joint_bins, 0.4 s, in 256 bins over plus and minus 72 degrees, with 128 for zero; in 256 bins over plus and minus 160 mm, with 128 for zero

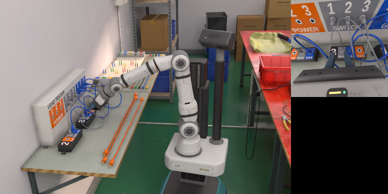R joints 73 1 114 -20 17 23, 206 -546 110, 13 -75 -65, -98 -18 1, 27. Torso joints 228. Base. Camera 1663 315 897, -86 -31 -41, -31 95 -5

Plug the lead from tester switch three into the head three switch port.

120 119 114 166 158 72 64 128 128 128 128
